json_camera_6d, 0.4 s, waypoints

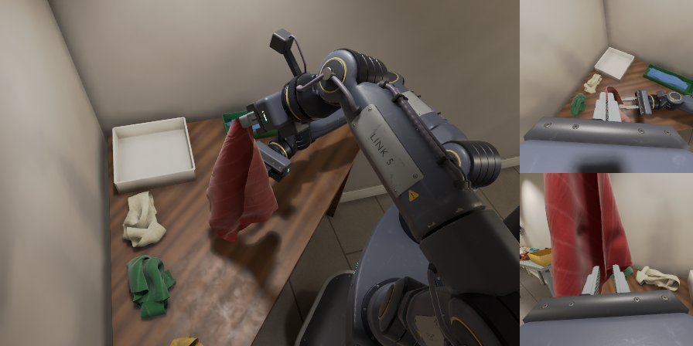R -40 26 893, -64 59 -50, -77 -52 38, 24. L -19 -93 641, -61 11 79, 69 -41 59, 2. Base. Camera 889, 4 -62 -78
{"right": {"position": [-0.040, 0.026, 0.893], "rotation": [0.037, -0.622, -0.782, -0.766, -0.520, 0.377], "gripper": 0.024}, "left": {"position": [-0.019, -0.093, 0.641], "rotation": [-0.386, -0.906, -0.174, 0.694, -0.409, 0.593], "gripper": 0.002}, "base": [0.000, 0.000, 0.000]}

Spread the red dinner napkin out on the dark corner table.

{"right": {"position": [-0.040, 0.026, 0.893], "rotation": [0.040, -0.619, -0.784, -0.765, -0.524, 0.375], "gripper": 0.016}, "left": {"position": [-0.018, -0.093, 0.641], "rotation": [-0.386, -0.906, -0.174, 0.693, -0.409, 0.593], "gripper": 0.003}, "base": [0.000, 0.000, 0.000]}
